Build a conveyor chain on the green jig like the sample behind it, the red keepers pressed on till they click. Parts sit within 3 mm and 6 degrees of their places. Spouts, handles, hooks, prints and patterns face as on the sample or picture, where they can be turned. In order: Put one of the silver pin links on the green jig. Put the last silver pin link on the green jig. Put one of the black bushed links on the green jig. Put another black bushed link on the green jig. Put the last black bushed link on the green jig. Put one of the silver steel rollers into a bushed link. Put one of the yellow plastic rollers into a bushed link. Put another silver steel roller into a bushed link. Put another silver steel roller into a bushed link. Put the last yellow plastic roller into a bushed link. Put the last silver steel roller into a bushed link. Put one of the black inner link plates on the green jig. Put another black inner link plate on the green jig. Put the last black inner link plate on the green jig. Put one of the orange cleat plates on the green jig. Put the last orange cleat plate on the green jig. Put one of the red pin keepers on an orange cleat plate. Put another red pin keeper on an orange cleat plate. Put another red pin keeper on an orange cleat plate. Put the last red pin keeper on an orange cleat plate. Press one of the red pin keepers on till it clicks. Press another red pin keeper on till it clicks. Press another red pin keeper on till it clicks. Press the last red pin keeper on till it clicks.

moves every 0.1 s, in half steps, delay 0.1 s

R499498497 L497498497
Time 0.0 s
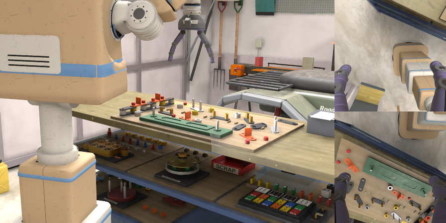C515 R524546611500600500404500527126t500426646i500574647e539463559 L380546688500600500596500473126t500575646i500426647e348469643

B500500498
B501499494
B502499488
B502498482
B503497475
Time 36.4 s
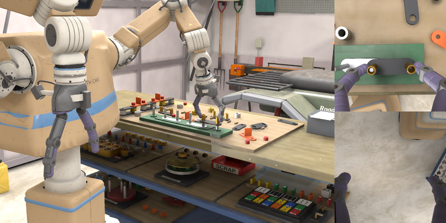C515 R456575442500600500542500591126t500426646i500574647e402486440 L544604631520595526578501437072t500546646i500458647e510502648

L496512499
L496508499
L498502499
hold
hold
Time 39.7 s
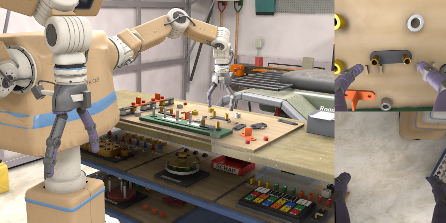C515 R456575442500600500542500591126t500426646i500574647e402486440 L561605685500600500577500436090t500554646i500447647e510518662

L496522499
L498526499t500492500i500505500
L499522497
L496516499i500505500
L496506499t500499500i500505500
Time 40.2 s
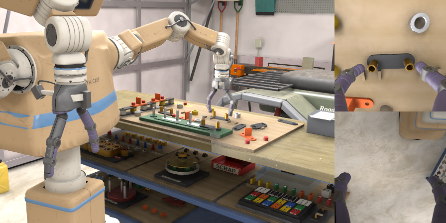C515 R456575442500600500542500591126t500426646i500574647e402486440 L561611685500600500577500436080t500547646i500451647e511521662

Lt500505500i500505500
Li500505500
Lt500501500
Lt500493500i500508500
Lt500488500i500513499
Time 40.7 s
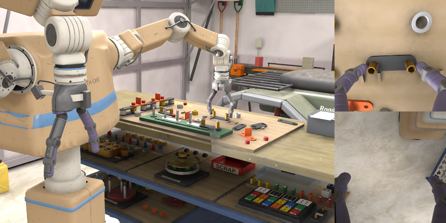C515 R456575442500600500542500591126t500426646i500574647e402486440 L561612685500600500577500436078t500550646i500456647e511521663

L496494499t500489500i500514499
L496484499t500489499i500514498
L494468498i500515498
L484446497
L471428493
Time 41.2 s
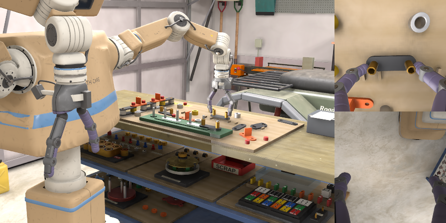C515 R456575442500600500542500591126t500426646i500574647e402486440 L560608685500600500577500436073t500547646i500457647e509518663

L449424490e450456524
L427430485e429460536
L411454482e416464540
L399474480e407472539
L394488478e405476534
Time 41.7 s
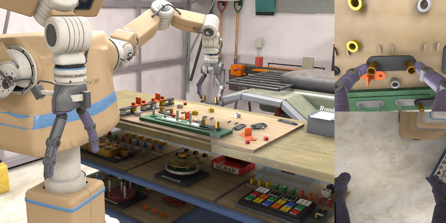C515 R456575442500600500542500591126t500426646i500574647e402487440 L544593682501600500577499436073t500547646i500457647e488507673

L394494478e408478525
L392498478e408480517
L395498479
L397498479
L397498479
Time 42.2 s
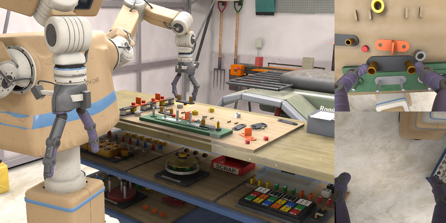C515 R456575442500600500542500591126t500426646i500574647e402486440 L517593676501600500577499436073t500547646i500457647e462503678

L406500480
L416502481e425506497
L439504487e447516502
L460506493e467518504
L480502498
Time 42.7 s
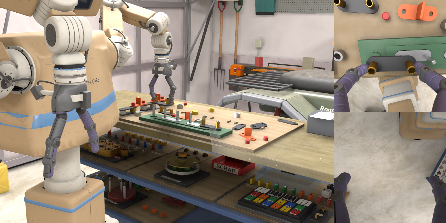C515 R456575442500600500542500591126t500426646i500574647e402487440 L496594672501600500577499436073t500547646i500457647e445505677

hold
hold
L498498499
L498498499
L498500499500498500500
